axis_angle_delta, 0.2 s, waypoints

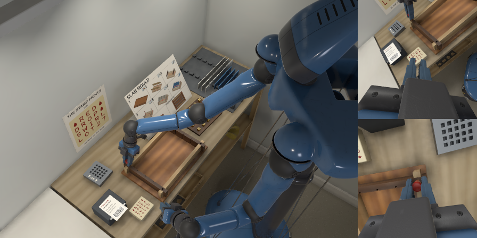R 687 -72 102, 15 24 -96, 82 -57 -2, 19. L 486 222 243, 45 -65 -62, -88 -18 -45, 10. Base. Camera 436 804 1580, 0 -62 -79, -100 -2 2

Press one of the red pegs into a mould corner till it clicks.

right position: -0.2 -0.1 -2.0; rotation: -0.47 0.88 0.02 0.7; gripper: 0.0
left position: 0.2 0.0 -0.1; rotation: 0.08 1.00 -0.04 0.1
base: 0.0 0.0 0.0
